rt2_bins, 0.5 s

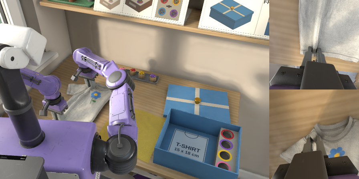R 643 -14 16, 15 -6 -99, -34 -94 0, 17. L 379 80 15, 1 0 -100, -34 -94 0, 17. Base. Camera -363 -311 841, 77 4 -64, 7 -100 1

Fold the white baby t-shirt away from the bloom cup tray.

0 128 128 128 128 128 128 220 128 128 128 129 129 128 222 128 128 128
